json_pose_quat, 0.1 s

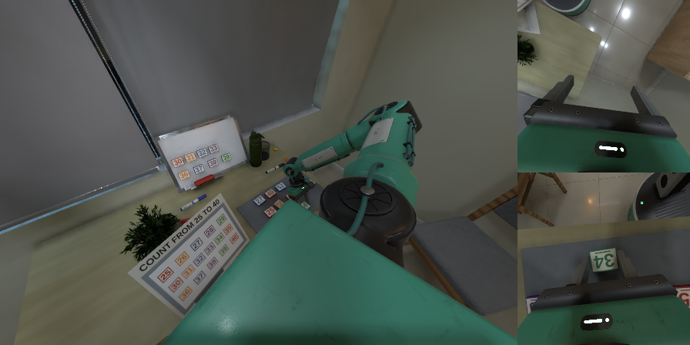R 236 -562 784, -49 8 -87, 15 99 0, 51. L 504 496 1304, 0 0 -100, 0 100 0, 110. Base. Head -50 45. Camera 106 -63 1484, 45 -54 -71, -77 -64 0
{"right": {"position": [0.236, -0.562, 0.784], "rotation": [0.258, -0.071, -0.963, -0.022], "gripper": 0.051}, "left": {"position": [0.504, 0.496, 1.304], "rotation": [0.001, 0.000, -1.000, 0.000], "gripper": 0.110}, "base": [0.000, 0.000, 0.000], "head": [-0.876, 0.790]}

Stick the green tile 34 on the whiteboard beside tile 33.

{"right": {"position": [0.245, -0.561, 0.809], "rotation": [0.247, -0.073, -0.966, -0.016], "gripper": 0.042}, "left": {"rotation": [0.000, 0.000, -1.000, 0.000]}}
